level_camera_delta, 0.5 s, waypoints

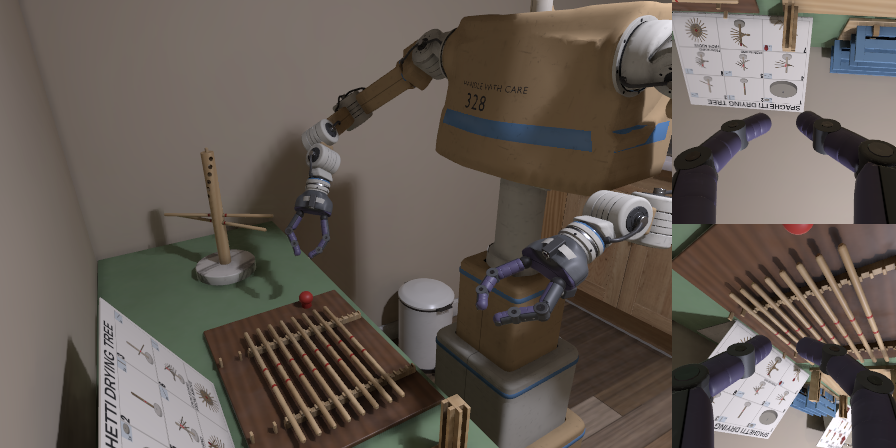R -99 473 947, -22 80 -56, 97 16 -16, 18, tips 0 -17 145, 0 17 146. L 206 370 528, -84 44 -33, 41 11 -91, 18, tips 0 17 146, 0 -17 146. Base. Camera 654, -2 39 92, 100 5 0

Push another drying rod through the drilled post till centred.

R582579421496442531499t500501500i500499500 L500500500500500500501t500500500i500500500 B500500500
